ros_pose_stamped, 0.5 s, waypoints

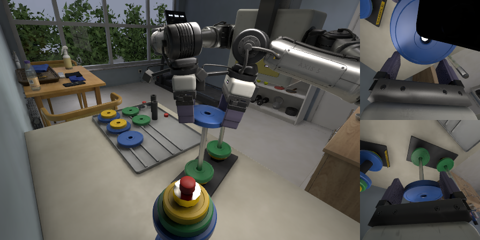R 563 72 267, -10 10 -99, -73 -68 1, 82. L 489 150 265, 9 -9 -99, -72 -69 0, 82. Base. Camera 881 386 479, -60 -64 -48, -75 66 6
right_pose: {position: {x: 0.5635, y: 0.0718, z: 0.2675}, orientation: {x: -0.915, y: 0.398, z: 0.066, w: 0.024}}
right_gripper: {position: 0.0823}
left_pose: {position: {x: 0.4888, y: 0.1500, z: 0.2649}, orientation: {x: 0.919, y: -0.390, z: 0.061, w: 0.025}}
left_gripper: {position: 0.0824}
base: {forward: 0.0000, left: 0.0000, turn_left: 0.000}

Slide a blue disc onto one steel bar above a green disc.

right_pose: {position: {x: 0.5557, y: 0.0820, z: 0.2060}, orientation: {x: -0.914, y: 0.397, z: 0.077, w: 0.033}}
right_gripper: {position: 0.0800}
left_pose: {position: {x: 0.4950, y: 0.1444, z: 0.2062}, orientation: {x: 0.915, y: -0.394, z: 0.079, w: 0.032}}
left_gripper: {position: 0.0800}
base: {forward: 0.0003, left: 0.0001, turn_left: 0.000}
